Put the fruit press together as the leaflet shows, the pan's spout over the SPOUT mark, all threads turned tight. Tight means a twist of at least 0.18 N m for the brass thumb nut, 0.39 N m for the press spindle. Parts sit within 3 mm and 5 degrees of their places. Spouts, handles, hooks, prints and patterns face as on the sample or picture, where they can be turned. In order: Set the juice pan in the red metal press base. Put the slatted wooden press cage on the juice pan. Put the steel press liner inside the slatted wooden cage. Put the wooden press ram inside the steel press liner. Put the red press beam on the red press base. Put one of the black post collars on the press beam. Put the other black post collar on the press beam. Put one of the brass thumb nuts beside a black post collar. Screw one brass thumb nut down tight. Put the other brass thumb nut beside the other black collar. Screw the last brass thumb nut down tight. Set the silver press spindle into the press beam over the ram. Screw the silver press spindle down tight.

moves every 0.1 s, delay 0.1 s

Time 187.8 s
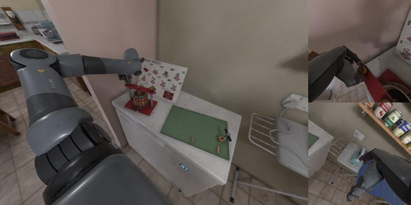C543 R647552240500600499566501575096t517487622i529606623m506607625r482607621e606563158 L453593410500600501580501441010t513472623i525436625m506456567r487460560e417528323 E542543

L498500499499536499500
L498500499500537499500
L498500499500537499500t509464484m500499498r500499499
L499500499500537500500
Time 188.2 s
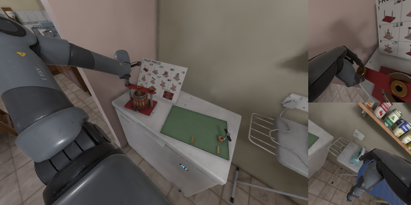C543 R647552240500600499566501575096t517487622i529606623m506607625r482607621e606563158 L452593411500600501540500408010t514472623i525436626m506456565r487459557e419510314 E542543

L499500499500538500500
L499500500500529499500
L500500499500514499500
hold
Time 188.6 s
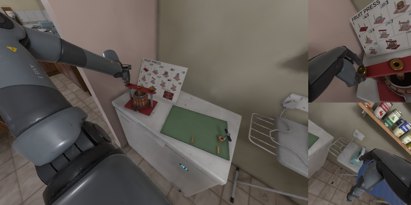C543 R647552240500600499566501575096t517487622i529606623m506607625r482607621e606563158 L452593411500600500490500400011t518473623i525435626m506455563r487458557e419506310 E542543

L500499499500500500500
L500499499
hold
hold
